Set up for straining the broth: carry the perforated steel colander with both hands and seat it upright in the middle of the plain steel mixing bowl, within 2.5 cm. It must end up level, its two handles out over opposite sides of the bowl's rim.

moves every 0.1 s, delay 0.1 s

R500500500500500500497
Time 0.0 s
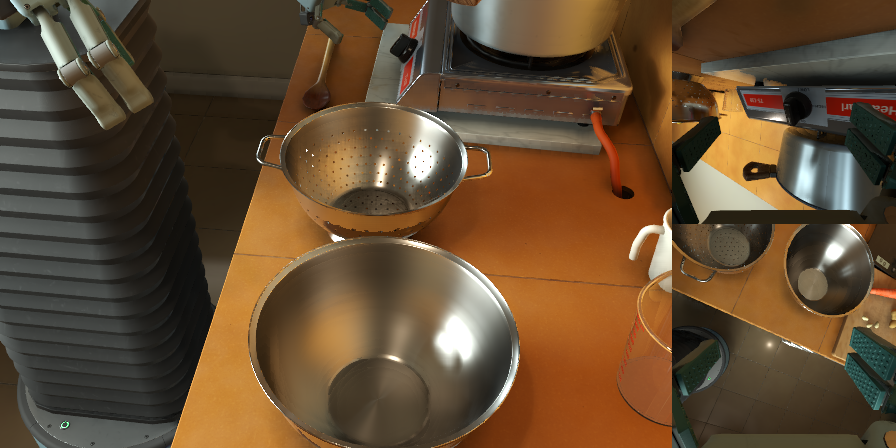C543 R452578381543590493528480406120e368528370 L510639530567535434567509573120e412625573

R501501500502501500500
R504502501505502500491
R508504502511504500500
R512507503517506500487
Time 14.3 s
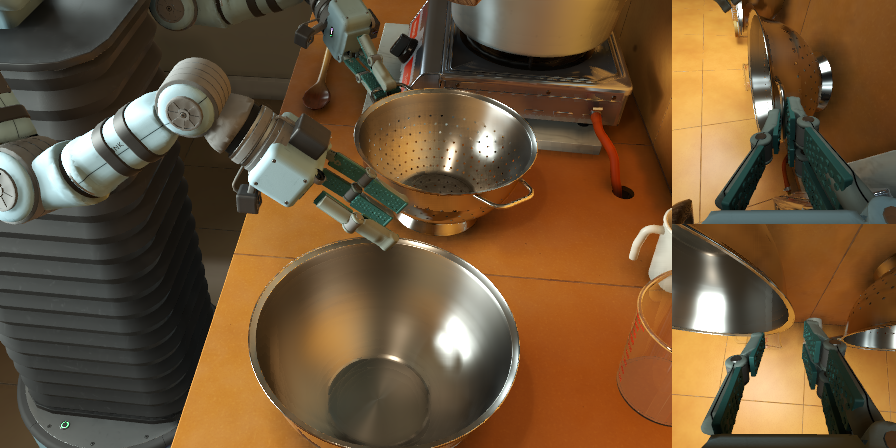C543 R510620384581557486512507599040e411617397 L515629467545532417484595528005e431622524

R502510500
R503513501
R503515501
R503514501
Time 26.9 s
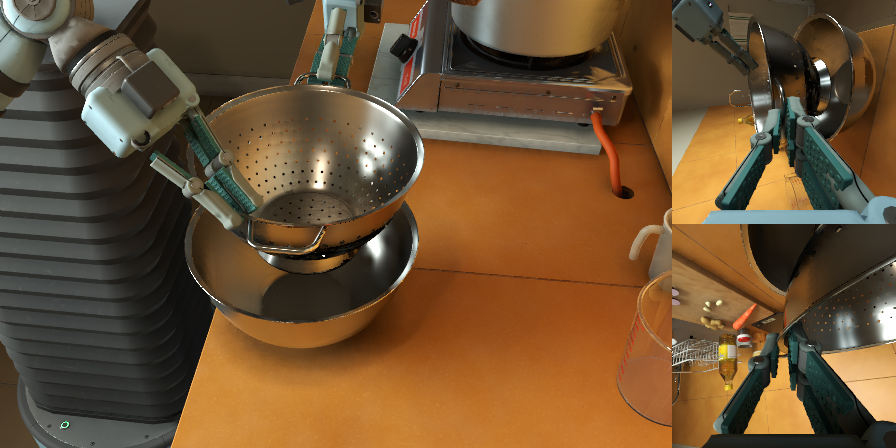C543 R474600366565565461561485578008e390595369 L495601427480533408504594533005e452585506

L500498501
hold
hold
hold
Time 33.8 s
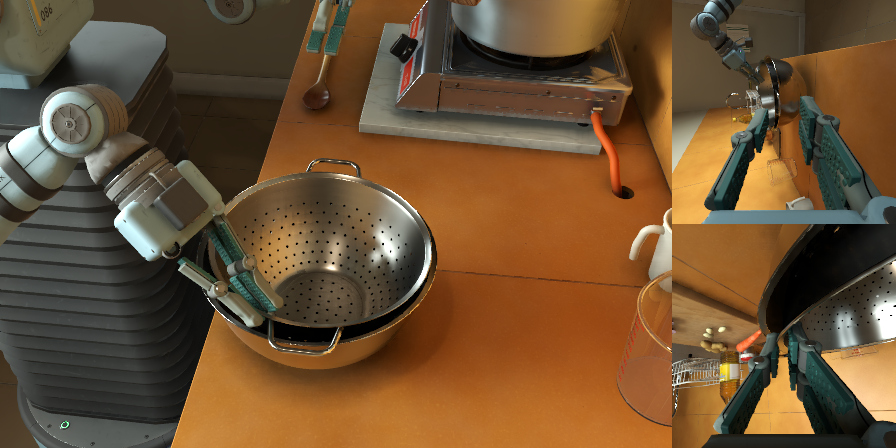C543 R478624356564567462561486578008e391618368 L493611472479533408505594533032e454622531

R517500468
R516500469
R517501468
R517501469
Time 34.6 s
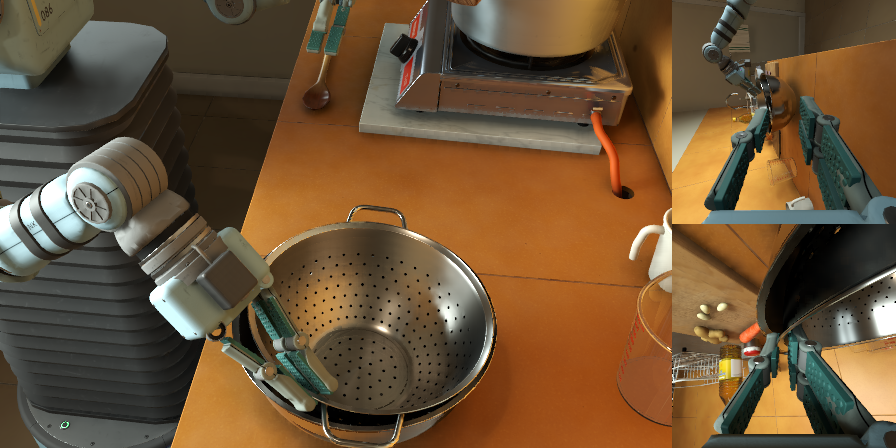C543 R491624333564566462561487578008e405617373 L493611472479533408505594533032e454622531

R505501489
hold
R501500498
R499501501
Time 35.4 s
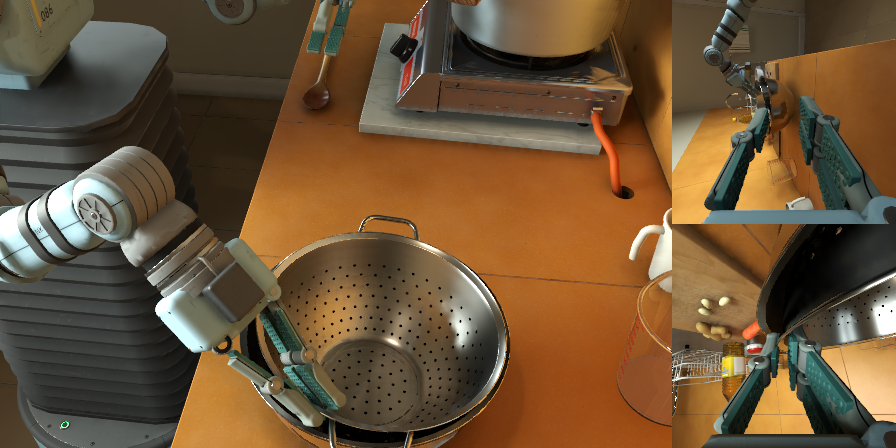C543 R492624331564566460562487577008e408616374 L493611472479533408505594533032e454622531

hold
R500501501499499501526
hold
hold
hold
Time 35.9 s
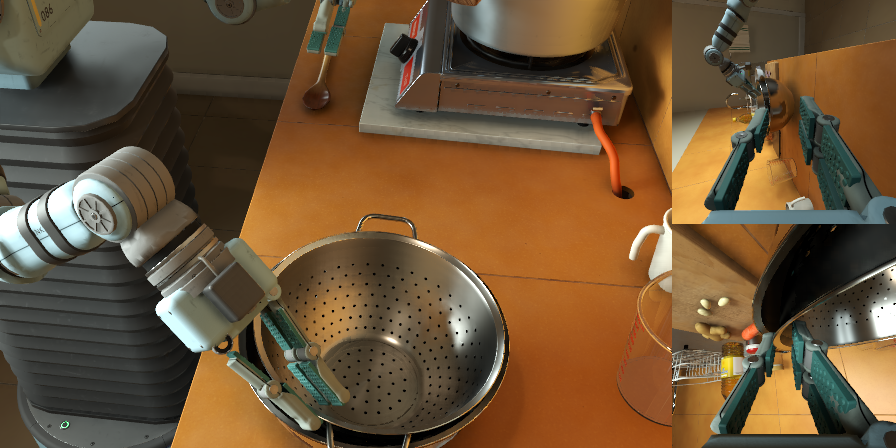C543 R493624331564566460561487578024e408616374 L493611472479533408505594533032e454622531

R500500500
R500498499
R499496500
R498491501 L500500500
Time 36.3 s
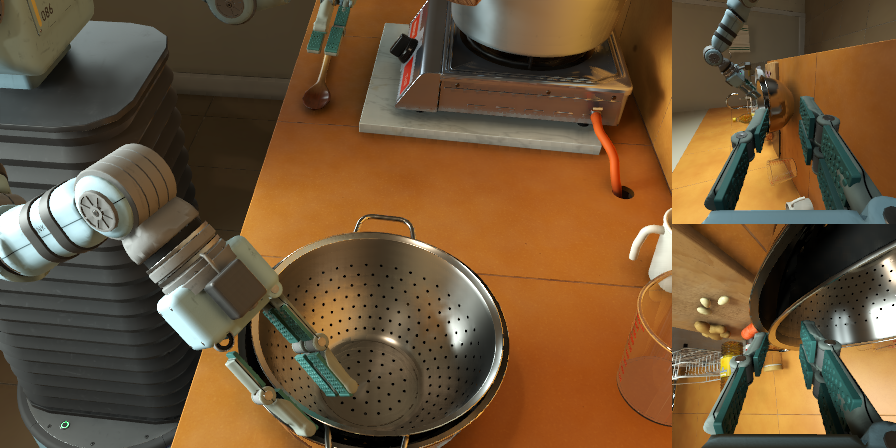C543 R493623331564566460561488578034e408616374 L493611472479533408505594533032e454622531

R496485503
R493478508
R489472514
R484467520
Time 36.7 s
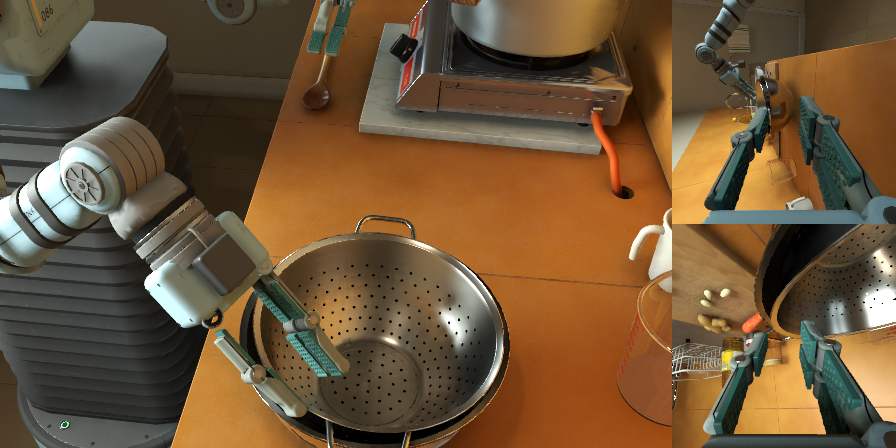C543 R490616333564566460561488578034e408615373 L493611472479533408505594533032e454622531

R480465525
R480468526
R481470525
R485477519
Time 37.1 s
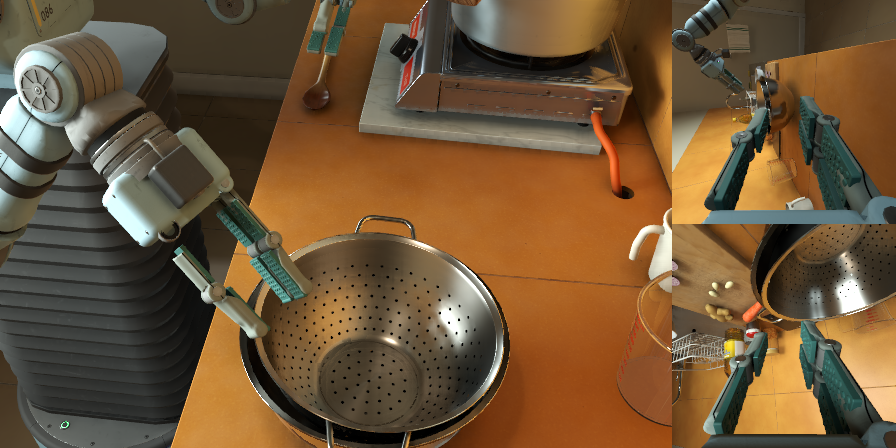C543 R482603343564565460561488578034e406611370 L493611472479533408505594533032e454622531

R490484513
R495492507
R498497503
hold
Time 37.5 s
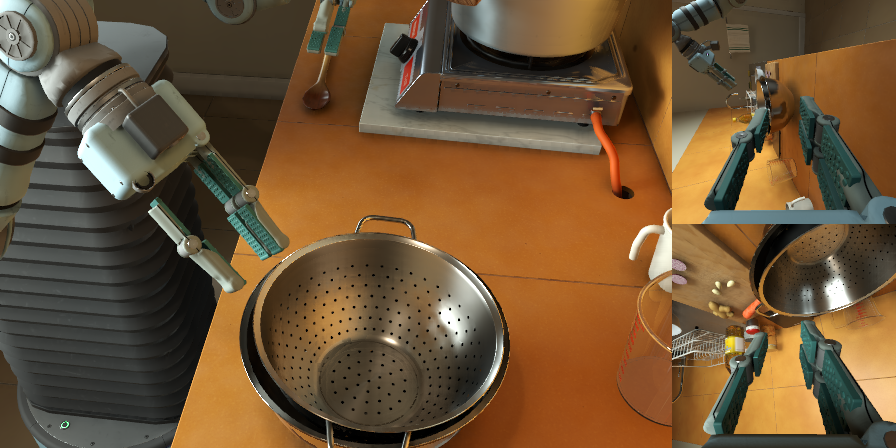C543 R479597348564565460561488578034e407608370 L493611472479533408505594533032e454622531

hold
hold
hold
hold
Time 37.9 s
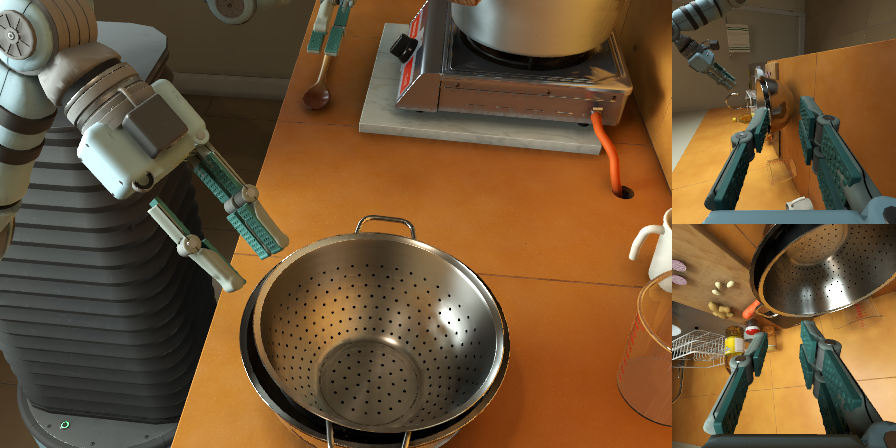C543 R479597348564566460561488578034e407608370 L493611472479533408505594533032e454622531

hold
hold
hold
hold
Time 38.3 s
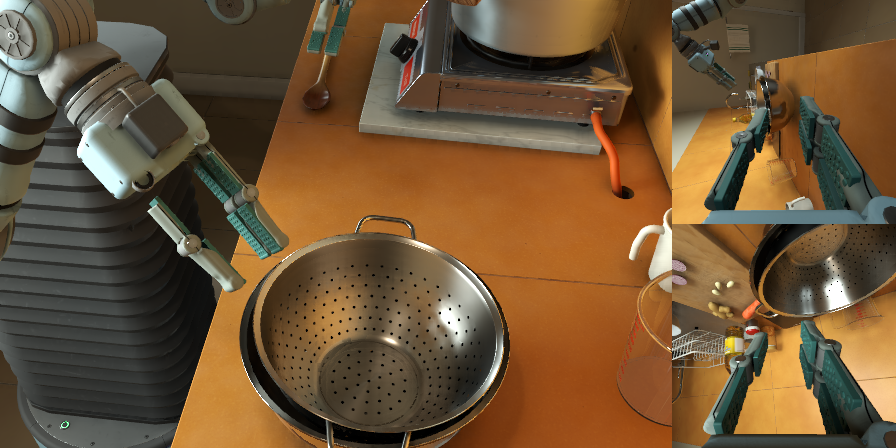C543 R479597348564566460561488578034e407608370 L493611472479533408505594533032e454622531

done
